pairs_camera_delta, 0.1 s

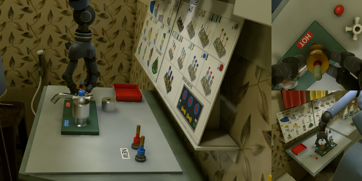R -204 -11 1234, -10 94 32, 66 -18 73, 39, tips 0 -32 177, 15 30 178, -15 27 178. Camera 510, 10 -94 -33

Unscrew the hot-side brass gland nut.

position x=+0 y=+0 z=+1 rotation rx=+0.0 ry=-0.1 rz=+0.1 grip=-22 thumb thumb_x=+0 thumb_y=+22 thumb_z=-8 index index_x=+0 index_y=-17 index_z=-5 middle middle_x=+0 middle_y=-16 middle_z=-6
